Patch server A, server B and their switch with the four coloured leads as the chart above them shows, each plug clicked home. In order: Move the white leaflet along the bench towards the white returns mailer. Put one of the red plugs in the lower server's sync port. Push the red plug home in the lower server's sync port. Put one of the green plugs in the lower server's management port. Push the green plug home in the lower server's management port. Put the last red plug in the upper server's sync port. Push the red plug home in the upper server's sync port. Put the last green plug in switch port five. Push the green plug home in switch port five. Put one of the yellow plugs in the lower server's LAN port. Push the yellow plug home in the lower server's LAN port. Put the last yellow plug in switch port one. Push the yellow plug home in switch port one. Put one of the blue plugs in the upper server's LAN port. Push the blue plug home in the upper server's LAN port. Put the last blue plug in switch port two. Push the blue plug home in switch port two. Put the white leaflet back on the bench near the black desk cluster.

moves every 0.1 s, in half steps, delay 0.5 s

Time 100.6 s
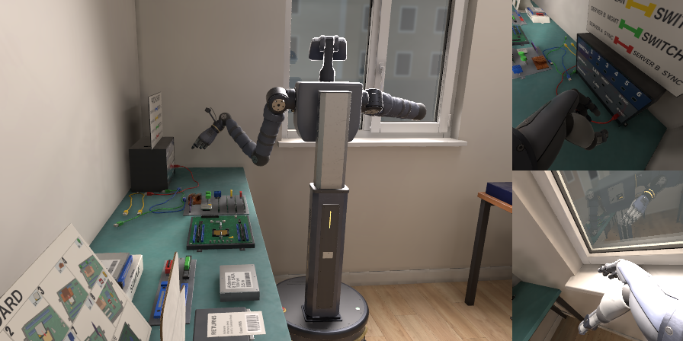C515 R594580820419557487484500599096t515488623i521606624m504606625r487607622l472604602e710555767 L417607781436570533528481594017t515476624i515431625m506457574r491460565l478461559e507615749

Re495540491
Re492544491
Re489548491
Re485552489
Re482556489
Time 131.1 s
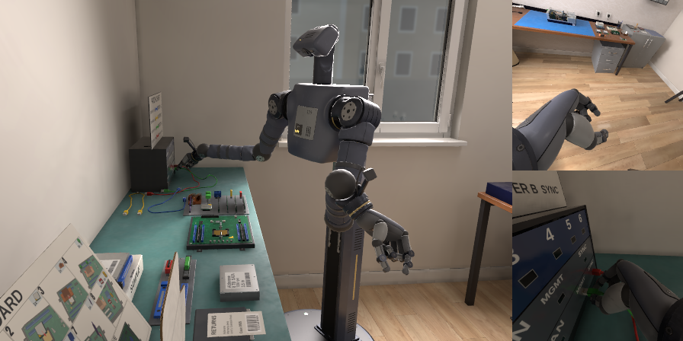C515 R396635765429570502494491599000t514537624i516560626m507545563r490544555l478542551e508601716 L580607442499569428403481483017t515476624i515431625m506457574r491460565l478461559e569615537

R479502492t507530485
R476502489 L497500500
R474502489
hold
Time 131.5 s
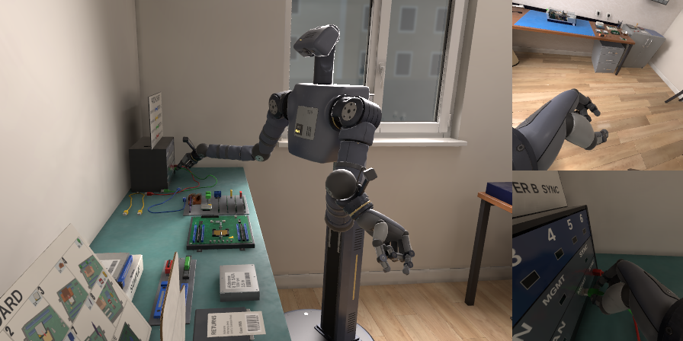C515 R395635765429571502494491599000t512538623i515560626m507545563r490544555l478542551e507601715 L581607442499569428403481483017t515476624i515431625m506457574r491460565l478461559e569615537

hold
hold
R486502494t505522490i505472488
R492502497t502508497i502490497
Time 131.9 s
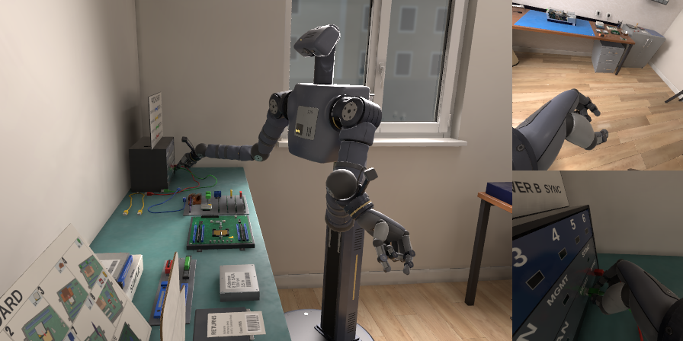C515 R394635765429571502495492599000t512539623i515561626m507545563r490544555l478542551e506601715 L581607442499569428403481483017t515476624i515431625m506457574r491460565l478461559e569615537

R496502501t500499500i500501500 L493500498
R499502501t500498500i499502500
Rt500497500i499502499
R501502501t501496500i500503499 L497500500
Rt502488501i500508499m500498503r500498504l501498502
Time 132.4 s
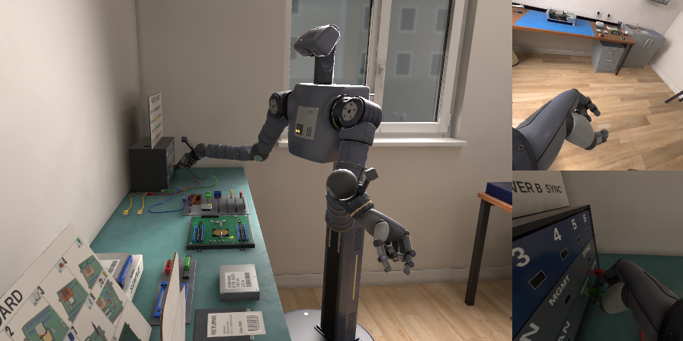C515 R394635765429571502494491599000t512539623i516561626m507545563r490544555l478542551e506601715 L581607442499569428403481483017t515476624i515431625m506457574r491460565l478461559e569615537

R506500503t503489501m500499507r500496505l500499503
R508502500i500504500m499501507r500499505l501498506
R511502498t502496501m499500506r500499503l500499504
R513502496i500499500m500500505r500500502
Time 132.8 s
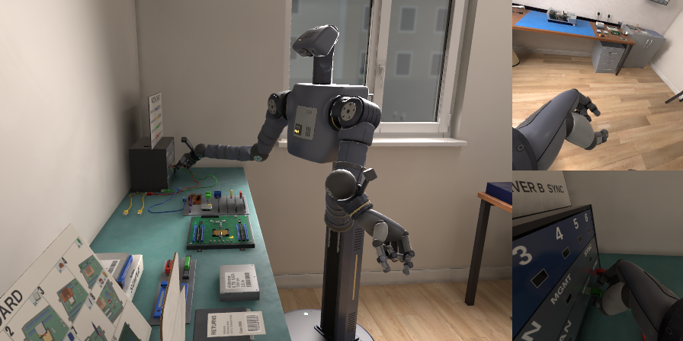C515 R393635764429570501493491599003t511536623i515564626m507545563r490544555l478542551e506601715 L580607442499569428403481483017t515476624i515431625m506457574r491460565l478461559e569615537

R513500496r500500502l500500502
R512500495m500500502r500500502 L503500500
R512500495i500499500m500500501r500500502e515500505
R513502496r500500502l501500502
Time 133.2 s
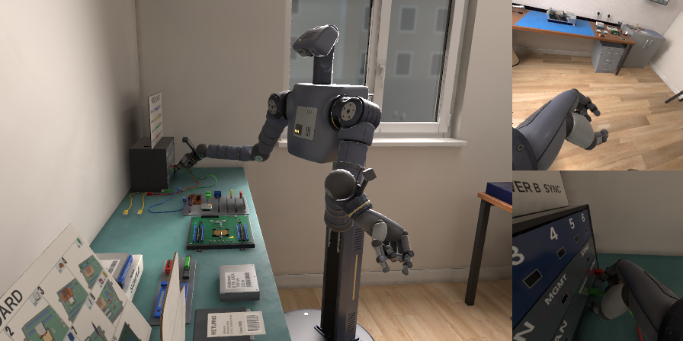C515 R395635765429570501493491599018t514525624i515571625m506544570r490541561l478540555e507601715 L580607442499569428403481483017t515476624i515431625m506457574r491460565l478461559e569615537

R513502496r500500502
R509502498
Rr500499501
hold
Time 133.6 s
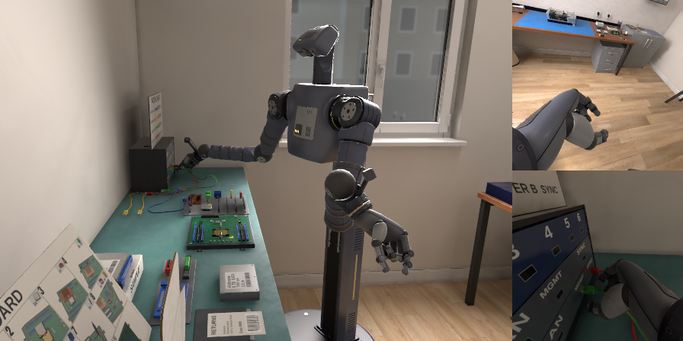C515 R398635764429570502494491599018t515524625i515571626m506543573r490541563l478539558e510602715 L580607442499569428403481483017t515476624i515431625m506457574r491460565l478461559e569615537

hold
Rt500505500i500494500
R501500501499500501500
Rt500505500i500494500
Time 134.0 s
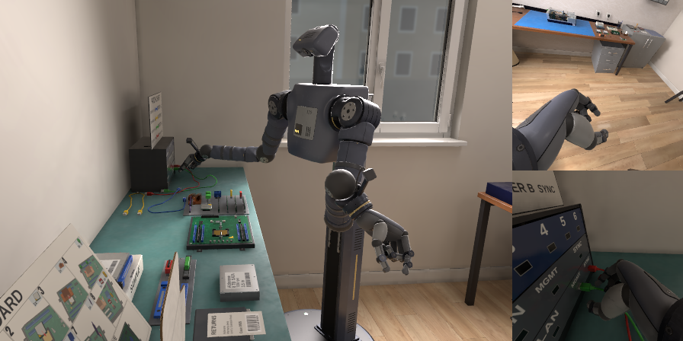C515 R400636763429570502494491599018t515524625i515570626m507543574r490540566l479539560e513603716 L580607442499569428403481483017t515476624i515431625m506457574r491460565l478461559e569615537

R501500499t500505500i500494500
Rt500504500i501494500
Rt500504500i501493500
Rt500505500i501492500
Rt500505500i501492500
Rt500505500i501491499
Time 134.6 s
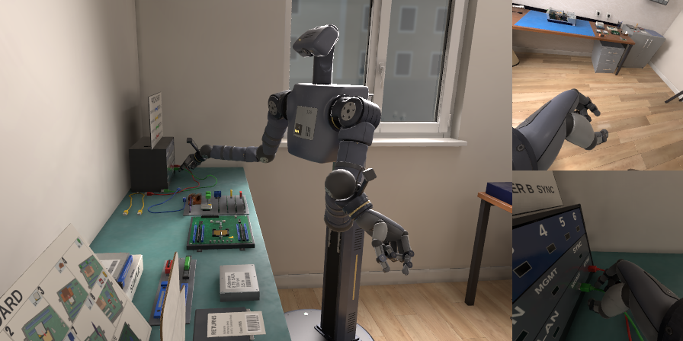C515 R400636763429570501494492599010t515529625i515565626m507543574r490540566l479539560e513603716 L580607442499569428403481483017t515476624i515431625m506457574r491460565l478461559e569615537

Rt500505500i501494499
Rt500505500
Rt500505500
Rt500506500
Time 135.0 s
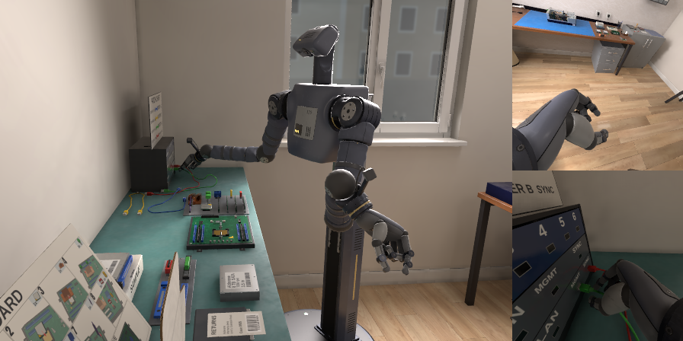C515 R400635764429570501494492599002t515534625i516560627m507543574r490540566l479539560e514603716 L580607442499569428403481483017t515476624i515431625m506457574r491460565l478461559e569615537

R496502493t499506500
R495500488500498497500
R492500488t501507497i502485496
R488502492t502520491i505470488m500500497r500501498l500500498
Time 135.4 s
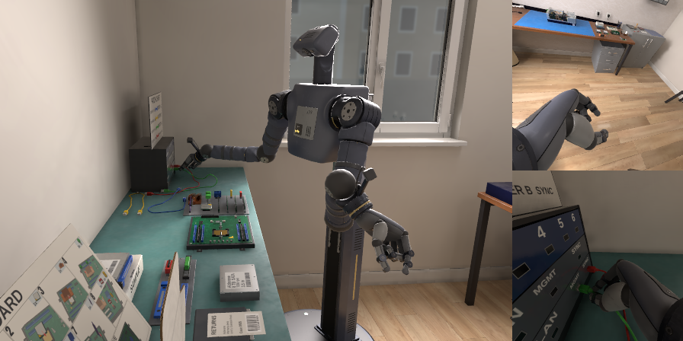C515 R400635764429570501494492599000t515539625i516557627m507543574r490540566l479539560e514603716 L580607442499569428403481483017t515476624i515431625m506457574r491460565l478461559e569615537

R485502492t504531484i508458479r500500497
R482502489t504534482i509457477m500500497l501500497
R479502489i509458477m500500497r500500497
R476502489m500500497r500500497l501500498
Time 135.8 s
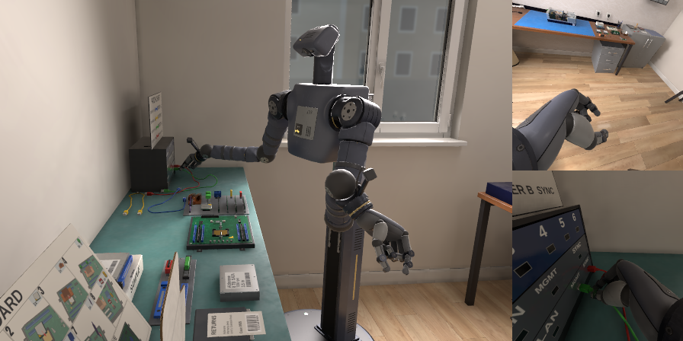C515 R400635763429571501493492599000t515545625i515560628m507544574r490540566l479539560e514603716 L580607442499569428403481483017t515476624i515431625m506457574r491460565l478461559e569615537

R474502489m500500497l500500498
R471502486m500500497r500500497l500500498 L496500498
R468502486m500500497l500500498
R467502487m500500497r499500497l500501498
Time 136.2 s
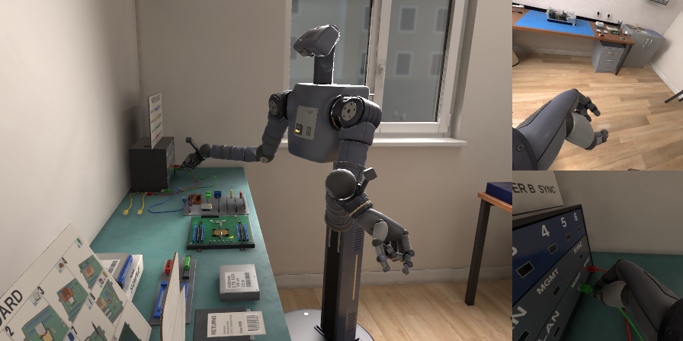C515 R400635763430571502494492599000t515546624i516558627m507544571r491540563l479539557e512603715 L580607442499569428403481483017t515476624i515431625m506457574r491460565l478461559e569615537

Ri508463479m500500497r499501498l500501498
Rt509530484m500500497l500501498 L492500500
R468502489m500500497r500501499
Rm500500497r500501499l500501499
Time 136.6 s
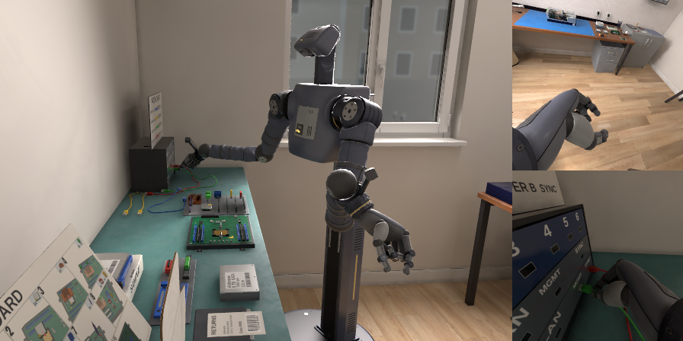C515 R399635763430572502494492599000t514546624i516558627m507544567r491540560l479539555e511603715 L581607442498569428403480483017t515476624i515431625m506457574r491460565l478461559e569615537

Rr500501499l500501499
R469504490i507467480r500501499
Rr500502499
R469504493 L489500500
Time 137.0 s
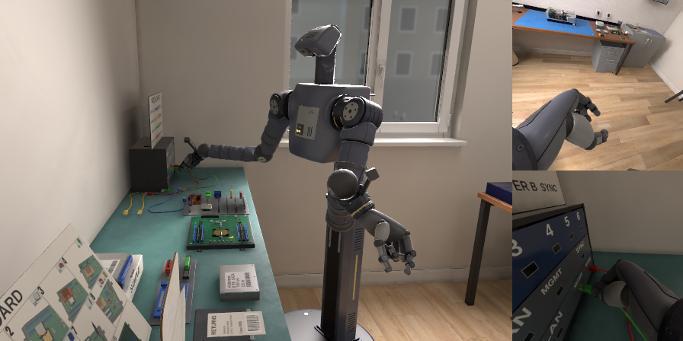C515 R399635763431572503495492600000t509549623i516552626m506545565r490541557l479541552e510602715 L581607442498569428403480483017t515476624i515431625m506457574r491460565l478461559e569615537

R466504493
R464504493 L489500500
R461504493
R461506493
R461506493
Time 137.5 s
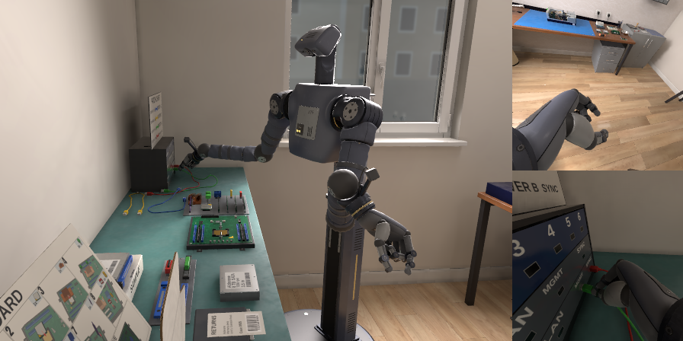C515 R398635763431572502495492600000t508550623i517549625m506546565r490543556l478542551e510602715 L581607442498569428403480483017t515476624i515431625m506457574r491460565l478461559e569615537

hold
hold
hold
hold
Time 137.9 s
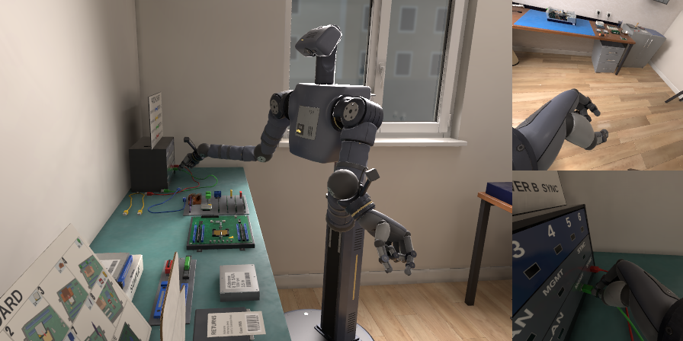C515 R398635763431572502495492599000t508549623i517549625m506546564r490543556l478542551e509602715 L581607442498569428403480483017t515476624i515431625m506457574r491460565l478461559e569615537

R473506495t510529485i507468481m500499499
R483506496t509517492i504479489m500499500r500499502l500499501
R493506498t507494500i500502498m500499503r500499504l500499503
R500506500t506477502i498518501m500498508r500497507l501497506
R499506499t507474502i498519500m500499506r500498508l501498507
R500506500i498519501 L497500500
R501504504t501492500i498518501m500500502r500500502 L496498501
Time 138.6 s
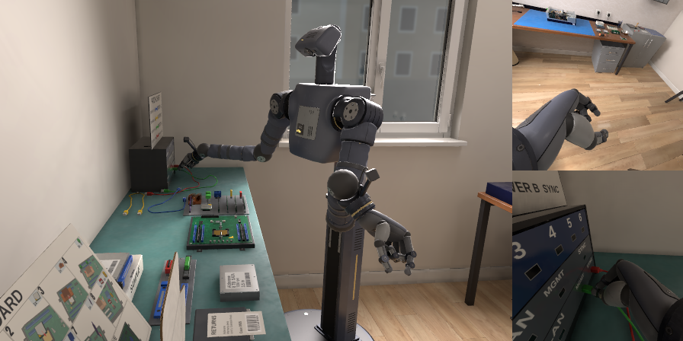C515 R398635763430572502494491599000t508550623i517549625m506546565r490543556l478542551e510602715 L581607442499569428403480483017t515476624i515431625m506457574r491460565l478461559e569615537

R501506507i498517502m500500502r500500501
Ri498517502r500500501l500500501 L497498503
R502504509500502500500i498518503m500500502
R504502507i497520503e503496506
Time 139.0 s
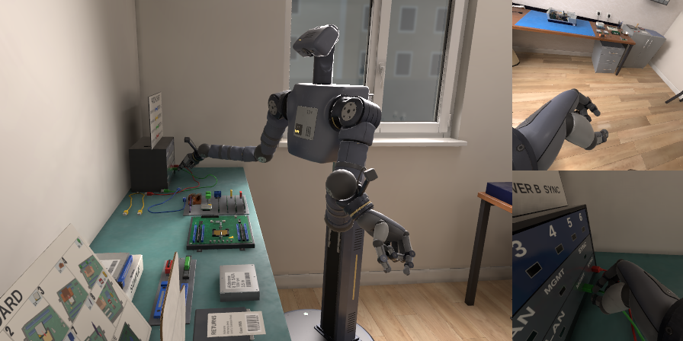C515 R398635762429571501493492599008t515529624i516559624m506544571r490540564l479539558e511603715 L581607442499569428403481483017t515476624i515431625m506457574r491460565l478461559e569615537

R513494505i497521503m500499501
R525484504i497522503
R537468493i499502500 L503498503
R546452479i501489500 L506500500
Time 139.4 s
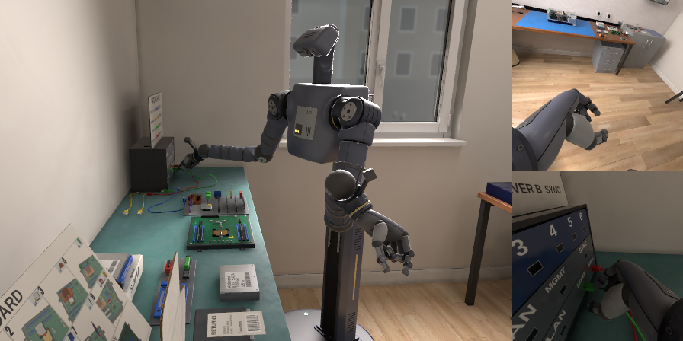C515 R398635762429571500492492599014t515524624i516562623m506544573r490540565l479539559e511603715 L580607442499570428403481483017t515476624i515431625m506457574r491460565l478461559e569615537

R554444461499502501500i501487499
R556446446497504500500e555510495 L503502497
R551452431497504500500e546514488
R544460421499506501500i500498500e535518476
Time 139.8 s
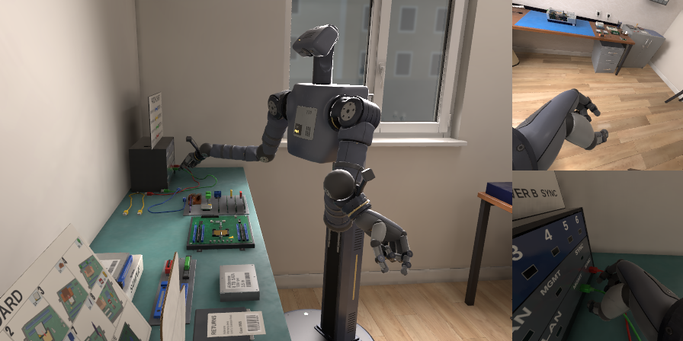C515 R401633763429571501494492599023t515524624i514581626m506543574r490540566l479539560e515602717 L579607442499569428403481483017t515476624i515431625m506457574r491460565l478461559e568615537

R539466415497506503500e525522469
R534470409497506503500e516524467
R527474405497506500500e503524465
R518476402497506500500e490524463
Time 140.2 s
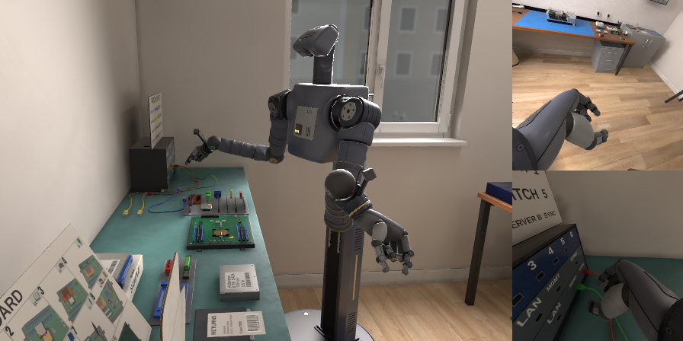C515 R413621753429570502496493600017t515524624i515570625m506543574r490540566l479539560e528605716 L580607442499569428403481483017t515476624i515431625m506457574r491460565l478461559e569615537

R507482398497506503500e476524459
R496492398497506503500e465524456
R482500400496506501500e453522451
R467508405497506500500e444520445
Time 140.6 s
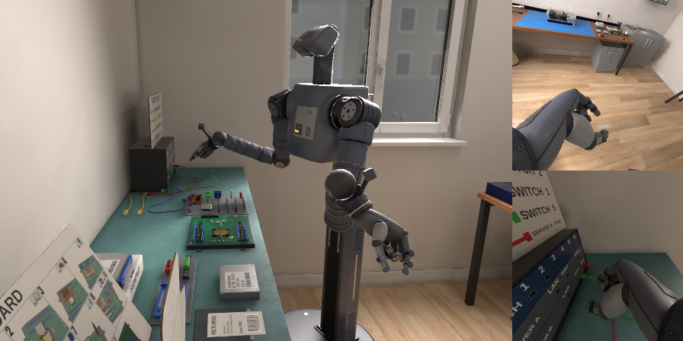C515 R421613735428569504500494600017t515525624i515569625m506543574r490540566l479539560e532610708 L580607442499569428403481483017t515476624i515431625m506457574r491460565l478461559e569615537

R453520413499506501500e440516444
R441530424497506503500e440510444
R433540436e441506445
R429546443499504501500e441502448
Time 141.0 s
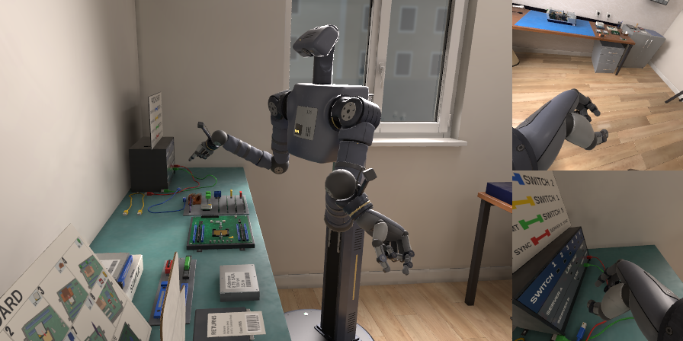C515 R422610713427568507505496600017t515525624i515569625m506543574r490540566l479539560e525615699 L580607442499569428403481483017t515476624i515431625m506457574r491460565l478461559e569615537

R428550452497506503500e443496449
R428550457497506503500e445492452
R438552468e455490463
R450548481497502500500
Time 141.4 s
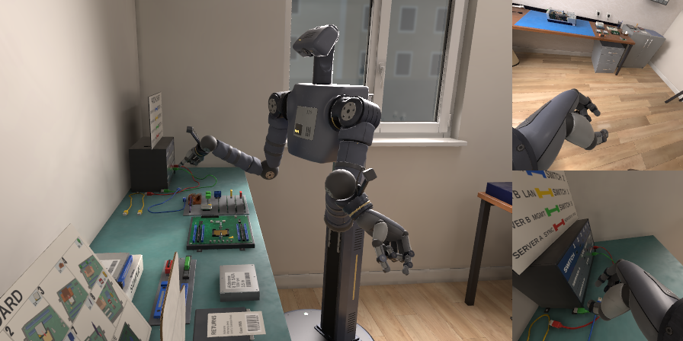C515 R411615695427568509510498599017t515525624i515569625m506543574r490540566l479539560e512617687 L580607442499569428403481483017t515476624i515431625m506457574r491460565l478461559e569615537

R468542494
R481536503
R490526507
R493516507 L500500500
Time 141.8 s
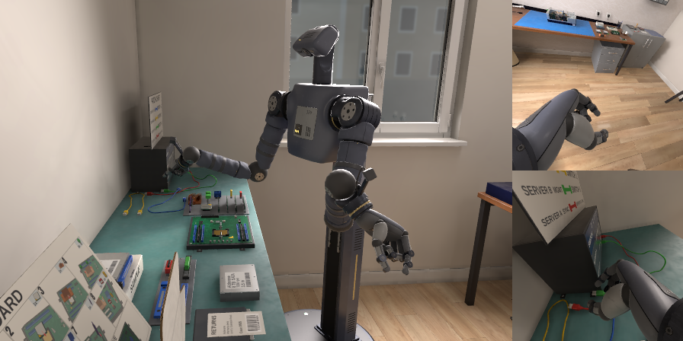C515 R395626685427567511515500599017t515525624i515569625m506543574r490540566l479539560e500616677 L580607442499569428403481483017t515476624i515431625m506457574r491460565l478461559e569615537

R496510504
hold
hold
R501500501
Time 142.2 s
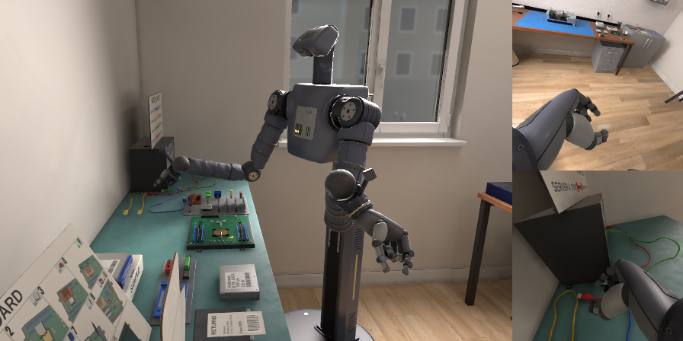C515 R389634684427567511515501599017t515525624i515569625m506543574r490540566l479539560e497615674 L580607442499569428403481483017t515476624i515431625m506457574r491460565l478461559e569615537

hold
hold
R493504501
R486508505
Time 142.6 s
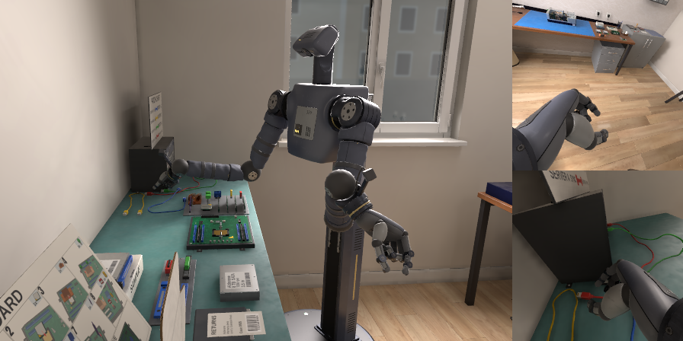C515 R388637685427567511515501599017t515525624i515569625m506543574r490540566l479539560e496615674 L580607442499569428403481483017t515476624i515431625m506457574r491460565l478461559e569615537

R477512508501500501500
R471516510
R473522509
R480526505
R489524502
R497522503
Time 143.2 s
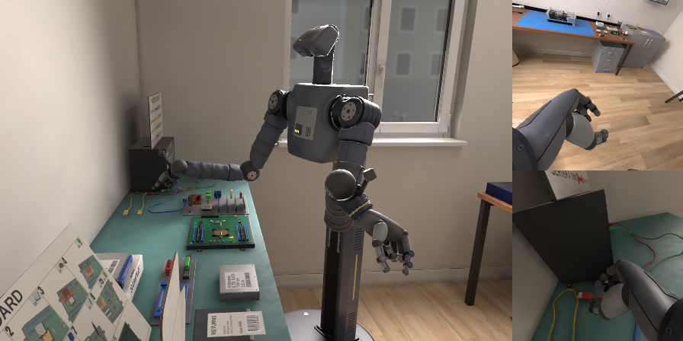C515 R386638686427567511515500599017t515525624i515569625m506543574r490540566l479539560e494614674 L580607442499569428403481483017t515476624i515431625m506457574r491460565l478461559e569615537

R500516500
R501510499
hold
R500506500
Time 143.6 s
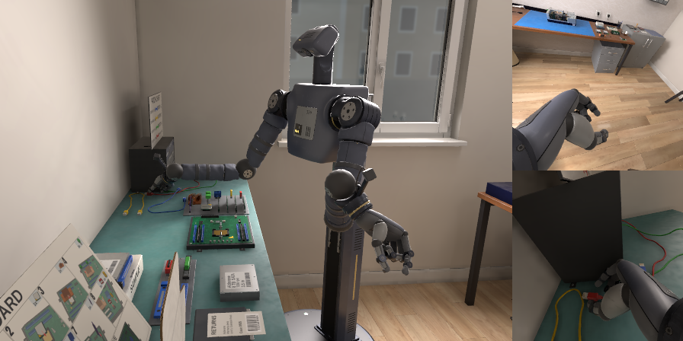C515 R381642687426567511515500599017t515525624i515569625m506543574r490540566l479539560e491612673 L580607442499569428403481483017t515476624i515431625m506457574r491460565l478461559e569615537

R500506500501500499500
hold
hold
hold
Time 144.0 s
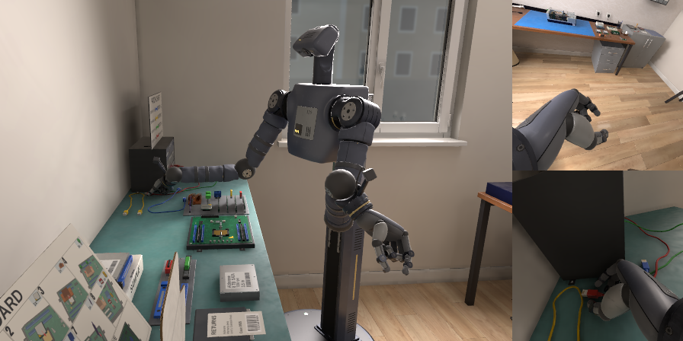C515 R380646687426567511515500599017t515525624i515569625m506543574r490540566l479539560e490612673 L580607442499569428403481483017t515476624i515431625m506457574r491460565l478461559e569615537

R500502500t500504500i500495500
hold
R500502500t500504500i500495500
Rt500504500i500495500
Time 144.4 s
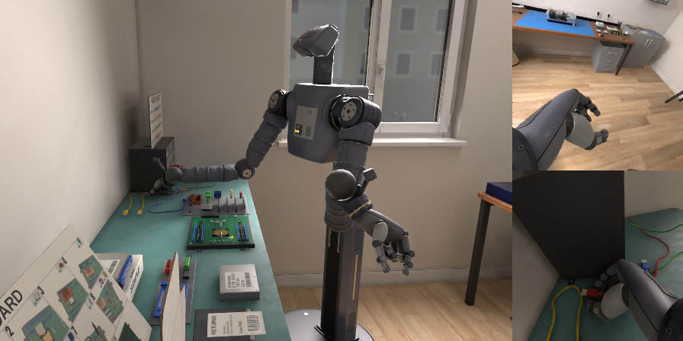C515 R380646687427567512515499599017t515525624i515569625m506543574r490540566l479539560e490612673 L580607442499569428403481483017t515476624i515431625m506457574r491460565l478461559e569615537

Rt500504500i500495500
Ri501494500
Rt500504500i501494500
Rt500504500i501494500
Rt500502500i500499499
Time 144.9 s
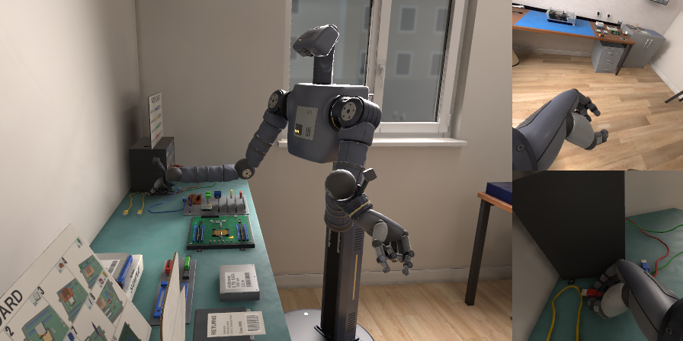C515 R380646687427567511515499599010t515529624i515564626m506543574r490540566l479539560e490612673 L580607442499569428403481483017t515476624i515431625m506457574r491460565l478461559e569615537

Rt501512496i502485495m500500499r500500499l500500499
Rt503525490i505473488m500500497r500500497l500500497
Rt504534484i507465482l501500497
Rm500500497r500500497
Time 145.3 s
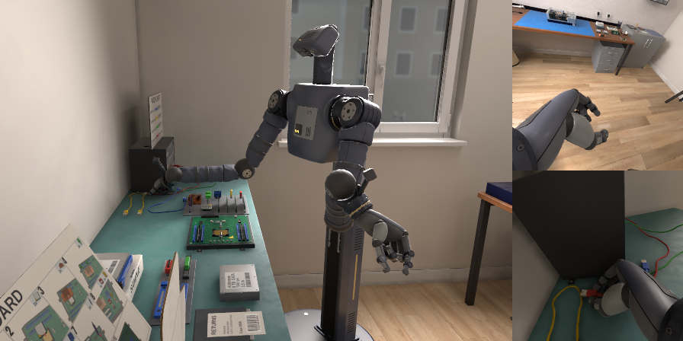C515 R380646687427567512515499599004t515533624i516559626m506543574r490540566l479539560e490612673 L580607442499569428403481483017t515476624i515431625m506457574r491460565l478461559e569615537

Rm500500497r500500497l501501497
Rm500500497
Rm500500497r500500497
Rm500500497r500500497l500500498
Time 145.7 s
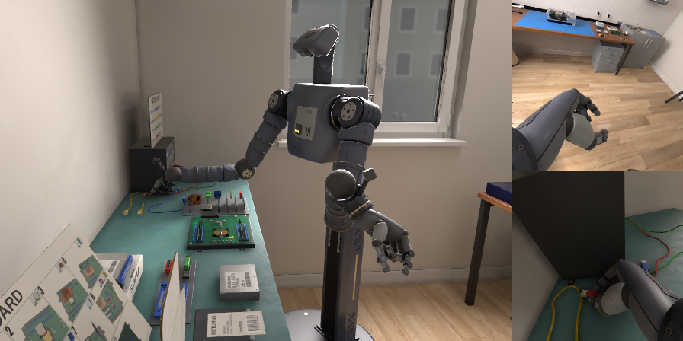C515 R380646688427567511515499599001t515534624i516556626m506543572r490540564l479539558e490612673 L580607442499569428403481483017t515476624i515431625m506457574r491460565l478461559e569615537

hold
Ri507466482m500500497r499501497l500500498
hold
Rt504534484m500500497l500501498
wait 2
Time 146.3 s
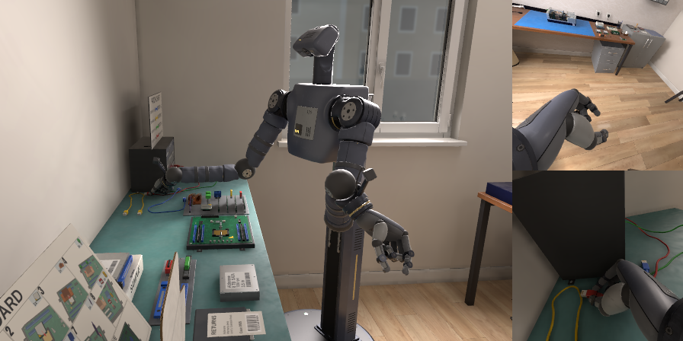C515 R380646688427567511514499599001t515534624i516556626m506543567r491540560l479540554e490612673 L580607442499569428403481483017t515476624i515431625m506457574r491460565l478461559e569615537

R499488499i507465481m500501499r500501499l500501499
R501472499
R506452500e505500514
R515440502r500502499
R535434503500498500500
